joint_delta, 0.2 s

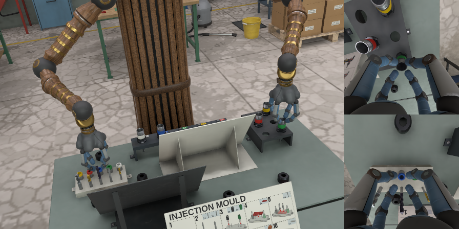R joints 86 53 -109 106 50 -85 -17, 523 -421 912, 0 1 -100, 71 71 1, 40, tips 0 -30 179, 30 0 179, 0 30 179, -30 0 179. L joints 73 80 -118 103 72 -65 -23, 565 459 968, 0 0 -100, -50 87 0, 34, tips 0 27 177, 27 0 176, 0 -27 176, -26 0 176. Torso joints 559. Base. Camera 1788 -272 1884, -84 14 -53, 23 97 -10

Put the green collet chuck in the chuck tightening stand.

R500499499498499502499501t500500499i500500500m500500500r500500500 L493499482491494521435502t500500502i499500503m500499503r498500503 T502 B500500500
